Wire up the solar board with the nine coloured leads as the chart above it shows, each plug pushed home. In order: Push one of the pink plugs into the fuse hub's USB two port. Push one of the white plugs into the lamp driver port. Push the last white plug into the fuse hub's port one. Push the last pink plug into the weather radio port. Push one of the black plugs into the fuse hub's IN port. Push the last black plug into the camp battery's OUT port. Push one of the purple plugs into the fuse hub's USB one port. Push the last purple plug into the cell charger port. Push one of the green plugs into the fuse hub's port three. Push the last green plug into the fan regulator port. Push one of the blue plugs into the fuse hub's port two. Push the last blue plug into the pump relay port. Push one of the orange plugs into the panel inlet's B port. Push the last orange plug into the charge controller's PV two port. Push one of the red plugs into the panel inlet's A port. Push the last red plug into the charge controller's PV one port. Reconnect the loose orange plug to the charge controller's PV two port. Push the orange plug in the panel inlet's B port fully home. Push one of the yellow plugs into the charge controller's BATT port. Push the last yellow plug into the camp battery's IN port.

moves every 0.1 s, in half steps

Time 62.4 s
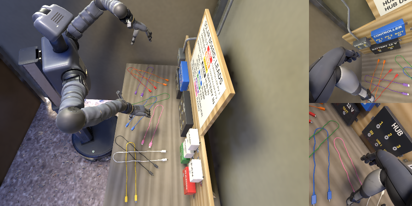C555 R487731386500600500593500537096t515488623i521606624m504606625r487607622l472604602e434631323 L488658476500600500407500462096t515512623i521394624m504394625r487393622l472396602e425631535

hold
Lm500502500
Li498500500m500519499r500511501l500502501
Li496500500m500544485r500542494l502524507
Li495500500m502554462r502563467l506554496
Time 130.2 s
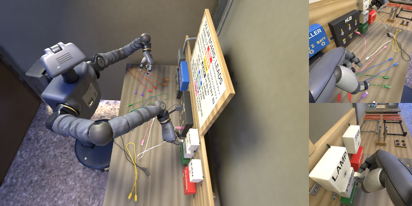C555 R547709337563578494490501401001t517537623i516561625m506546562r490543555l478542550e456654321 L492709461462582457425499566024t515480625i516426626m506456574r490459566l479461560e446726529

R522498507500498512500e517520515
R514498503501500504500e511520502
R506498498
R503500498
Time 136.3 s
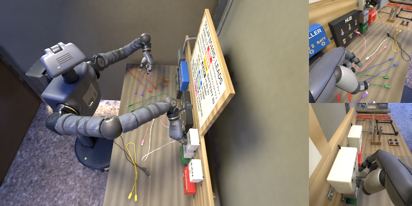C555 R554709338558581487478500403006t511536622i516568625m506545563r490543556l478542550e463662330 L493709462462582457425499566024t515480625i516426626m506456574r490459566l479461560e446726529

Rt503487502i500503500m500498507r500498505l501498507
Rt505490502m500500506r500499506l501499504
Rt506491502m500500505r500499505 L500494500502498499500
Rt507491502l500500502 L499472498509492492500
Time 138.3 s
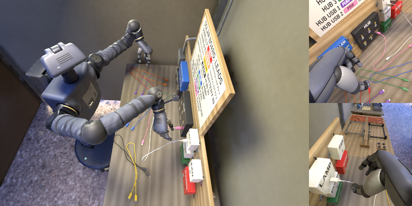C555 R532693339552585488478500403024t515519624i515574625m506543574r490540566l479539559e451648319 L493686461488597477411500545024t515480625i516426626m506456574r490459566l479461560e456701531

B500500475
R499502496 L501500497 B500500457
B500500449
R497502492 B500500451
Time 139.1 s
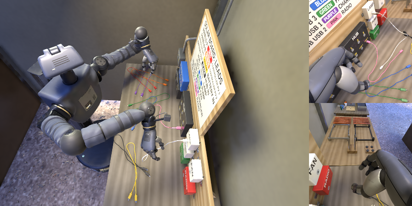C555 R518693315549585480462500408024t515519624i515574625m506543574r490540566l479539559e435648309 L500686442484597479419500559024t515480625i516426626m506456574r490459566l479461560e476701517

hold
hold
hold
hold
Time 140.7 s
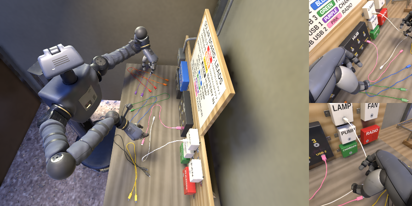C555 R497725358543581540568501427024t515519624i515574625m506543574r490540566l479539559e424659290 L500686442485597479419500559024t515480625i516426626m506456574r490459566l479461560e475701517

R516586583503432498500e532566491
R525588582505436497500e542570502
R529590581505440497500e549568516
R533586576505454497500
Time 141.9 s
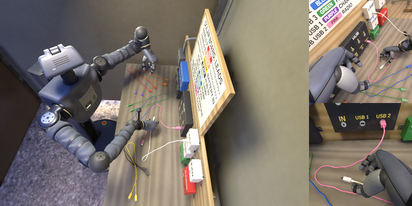C555 R511764394515575564597501476024t515519624i515574625m506543574r490540566l479539559e448696303 L500686442485597479419500559024t515480625i516426626m506456574r490459566l479461560e475701517

hold
hold
R506512517t500503500i500497500e512508518
R510524537t500504500i500496500e521518532
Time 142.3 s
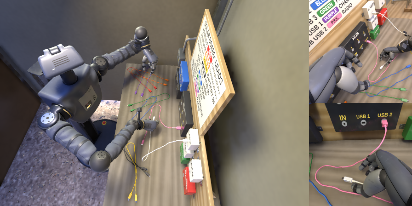C555 R512765396515575564597501476022t515521624i515572625m506543574r490540566l479539559e448696304 L500686442485597479419500559024t515480625i516426626m506456574r490459566l479461560e475701517

R509534547500498500500t500504500i500496500e521534536
R511536543t500504500i500496500e512556530
R508534531t500504500i500496500e501564516
R503530515t500503499e494560509
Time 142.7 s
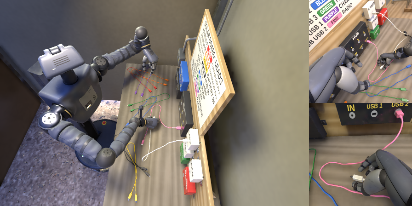C555 R513772404514576564597501477016t516525624i516568625m506543574r490540566l479539559e451706311 L500686442484597479419500559024t515480625i516426626m506456574r490459566l479461560e475701517

R501518504t500512497i501488497m500500498r500500498l500500498e493534500
Rt500503499i500497499m499500500r500501500l501500500e497510499
Rt500506499i501494499m500500498r500501498l500500499
Rt500508498i501493498m500500497r500500497l500500497
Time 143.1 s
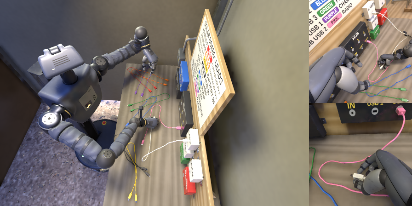C555 R514774404515575564597501477005t516532623i516561624m506543573r490541565l479539559e451710311 L500686442485597479419500559024t515480625i516426626m506456574r490459566l479461560e475701517

Rt500507498i501493498r500500497l500500497
Rt499504499i500496499m500500497r500500497
Rt499501500i500499500m500500497r500500497l501501498
R500502500t499506499i500494499m500500497l501501498e496510498
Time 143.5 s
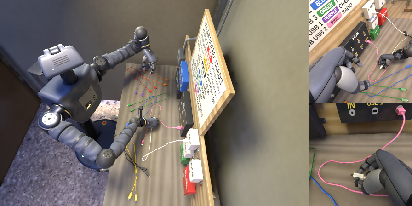C555 R514774404515575564597501477002t516535622i516559624m506544568r490540560l479540555e451710311 L500686442485597479419500559024t515480625i516426626m506456574r490459566l479461560e475701517

Rt500508498i501493498m500500497r500500497l500501498e494518499
Rt500510497i501491497m500500497l500500498
R500504500t500512496i502488495m500500497r500501498l500500498
Rt501515495i503485494r500501498l500501498
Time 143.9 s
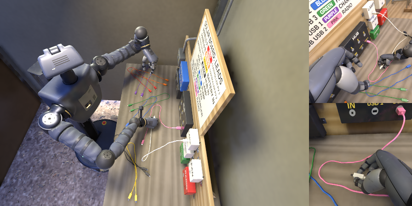C555 R514774405515575564597501477000t517536623i516557624m507544564r490541558l479540552e450712311 L500686442485597479419500559024t515480625i516426626m506456574r490459566l479461560e475701517

Rt501518493i503483492m500501498
Rt501521491i503480490r499501499
Rt502524490i504477489m500501499
Rr500502499
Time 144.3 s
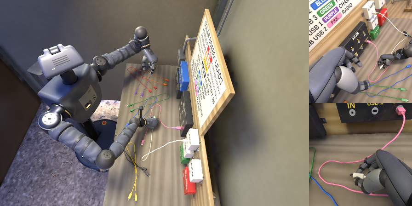C555 R513774405515575564597501477000t517536623i517557623m507545563r490542556l478541551e450712311 L499686442485597479419500559024t515480625i516426626m506456574r490459566l479461560e475701517

Rt501525489i502475488
hold
R498496497
R490474485
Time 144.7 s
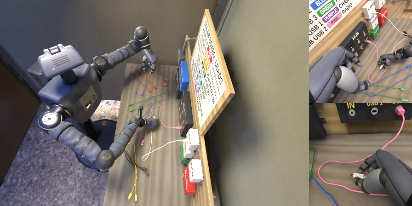C555 R513773404514576564597501477000t516536623i517557624m507545563r490543556l478541551e450712310 L500686442485597479419500559024t515480625i516426626m506456574r490459566l479461560e475701517

R480448470497500499500t502521491i503479490l500501500
R463424447496500501500t502513496i501487495m500501499l500501499
R449412433494502502500t502510497i501490496
R446404425494510502500t502513496i502487495e456412436
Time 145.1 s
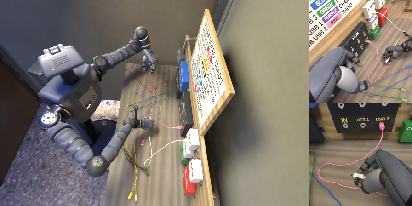C555 R505757392516578561597500475001t516535623i516557624m507546562r490543556l478542550e444700299 L500686442484597479419500559024t515480625i516426626m506456574r490459566l479461560e475701517

R451402425494522502500t503517493i503484493m500500501e452416445
R460400424497540502500t503521492i503481492l500500501e457428459
R466402426499554503500t503523490i504478490e466438474
R475406428500562500500t503526488i504475487e480440491
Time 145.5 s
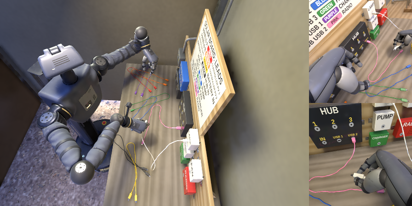C555 R497736375533579552584501446000t516536623i516557624m507546563r490543556l478542551e435685290 L500686442484597479419500559024t515480625i516426626m506456574r490459566l479461560e475701517

R480418432500566500500i505475487e494446506
R485428436500568500500t503527488i505473487e505452516
R487438437500568500500t504527488e510458520
R489452436500568500500e514464525
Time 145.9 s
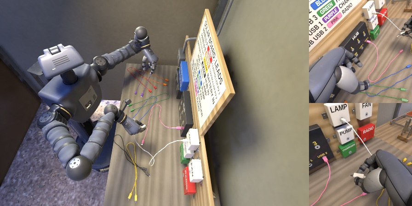C555 R495721360554578531548501412000t516537623i517557624m507546563r490543556l478542551e435675292 L500686442484597479419500559024t515480625i516426626m506456574r490459566l479461560e475701517

R490464437499568498500e514450532
R495474437499568498500e510432541
R497484437499570498500e507424548
R500496438499570498500e508430552
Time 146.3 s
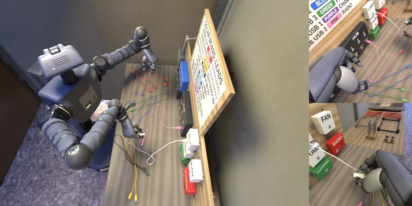C555 R494717346563577501501501400000t516537623i517557625m507546563r490543556l478542551e436662299 L500686442485597479419500559024t515480625i516426626m506456574r490459566l479461560e475701517

R502508437499570498500e509440554
R506520436500570500500e513452556
R509530437500568500500e517464558
R510536439499564498500e525492546
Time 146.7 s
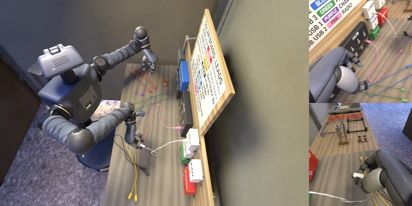C555 R495722331556577470452501412000t516537623i517557625m507546563r490543556l478542551e439652311 L500686442485597479419500559024t515480625i516426626m506456574r490459566l479461560e475701517

R509536444499558498500e530520524
R508532457500544500500t504522491i504477489
R505522471500530500500t503514495i502484494m500500499l501500499
R502510484t502510497i502489496
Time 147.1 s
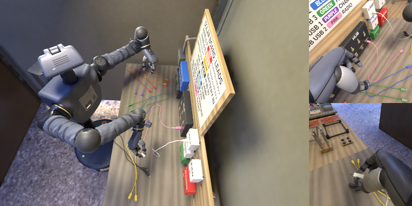C555 R496728322546577454429501430000t517536623i516557625m507546562r490543556l478542551e444656314 L500686442485597479419500559024t515480625i516426626m506456574r490459566l479461560e475700517

R499502496498504501500
hold
Rm500500501
B500500502
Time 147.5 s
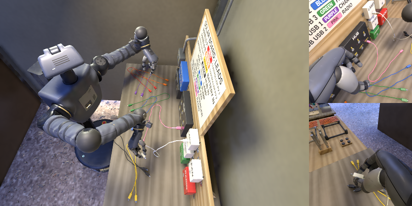C555 R496728322545576454428500430001t517536624i516558625m507546562r490543556l478542550e444657314 L500686442485597479419500559024t515480625i516426626m506456574r490459566l479461560e475700517

B500500508
B500500520
R501498504 L499500503 B500500534
B500500546
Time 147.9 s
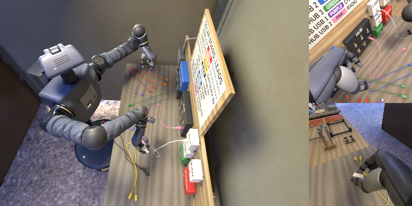C555 R502728330548576457434500425001t517536624i516558625m507546563r490543556l478542550e449657317 L497686450486597478415500553024t515480625i516426626m506456574r490459566l479461560e469700522

L499500506 B500500556
B500500564
R500500500 B500500571
B500500575
